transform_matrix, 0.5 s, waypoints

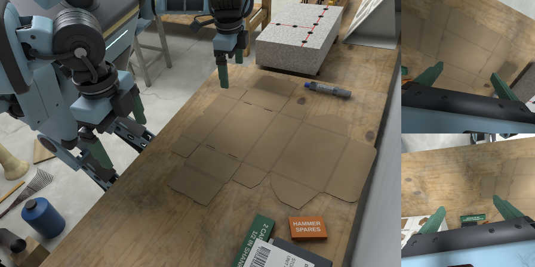R 405 -289 269, 0 0 -100, 0 100 0, 110. L 493 75 197, 0 0 -100, 0 100 0, 110. Base. Camera 749 -576 658, -37 61 -70, 91 39 -14
right matrix: -1.000 0.000 0.001 0.405 0.000 1.000 0.000 -0.289 -0.001 0.000 -1.000 0.269; gripper: 0.110
left matrix: -1.000 -0.001 -0.001 0.493 -0.001 1.000 -0.003 0.075 0.001 -0.003 -1.000 0.197; gripper: 0.110
base: 0.000 0.000 0.000

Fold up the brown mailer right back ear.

right matrix: -1.000 0.000 0.000 0.406 0.000 1.000 0.000 -0.289 0.000 0.000 -1.000 0.269
left matrix: -1.000 -0.001 -0.001 0.494 -0.001 1.000 -0.004 0.074 0.001 -0.004 -1.000 0.197
base: 0.056 0.070 -0.062
